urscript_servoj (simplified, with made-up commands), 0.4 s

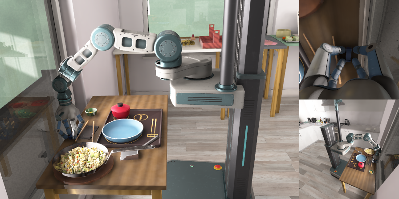R joints -45 39 73 67 0 41 49, 647 169 19, -1 0 -100, 74 -68 0, 35, tips 0 -28 157, 29 0 157, 0 26 157, -30 0 157. Torso joints 544. Base. Camera 50 1271 693, 17 -90 -40, -99 -17 -4
servoj([-0.7861, 0.6771, 1.2729, 1.1656, 0.0006, 0.7087, 0.8513])
rq_move(199)
set_thumb([0.000, -0.028, 0.157])
set_index([0.029, 0.000, 0.157])
set_middle([0.000, 0.026, 0.157])
set_ring([-0.030, 0.000, 0.157])
set_torso([0.544])
set_base([0.000, 0.000, 0.0000])

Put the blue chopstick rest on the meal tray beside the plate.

servoj([-0.7884, 0.6800, 1.2705, 1.1694, -0.0001, 0.7060, 0.8504])
rq_move(220)
set_thumb([0.000, -0.022, 0.157])
set_index([0.023, 0.000, 0.157])
set_middle([0.000, 0.018, 0.157])
set_ring([-0.023, 0.000, 0.157])
set_base([0.000, 0.000, 0.0006])
